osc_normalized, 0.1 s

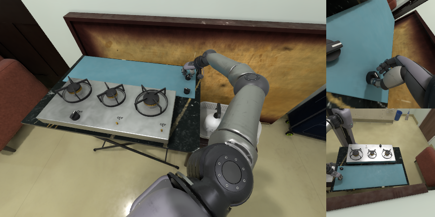R 489 -571 752, 7 -22 -97, 94 34 0, 25, tips 13 21 105, 17 58 105, 4 58 105, -10 59 102. Base. Head -40 55. Camera 106 -49 1293, 44 -37 -82, -64 -77 0

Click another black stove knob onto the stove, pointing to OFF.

[-0.001, 0.000, -0.004, 0.000, 0.000, 0.000, 0.37, 0.000, 0.000, 0.000, 0.000, 0.000, 0.000, 0.000, 0.000, 0.000, 0.000, 0.000, 0.000, 0.000, 0.000, 0.000, 0.000, 0.000]
